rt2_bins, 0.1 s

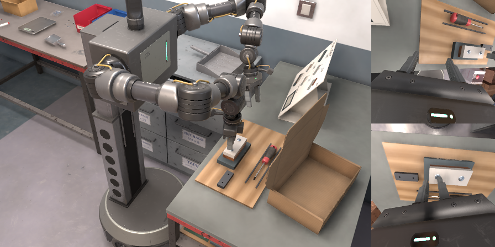R 498 -58 114, 4 0 -100, -23 97 -1, 22. L 495 206 144, 32 -28 -90, -20 -95 23, 68. Base. Camera 813 -1037 1114, -35 66 -66, 88 47 0

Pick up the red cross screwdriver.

0 126 119 130 127 122 142 204 129 127 128 124 134 141 149 128 128 128
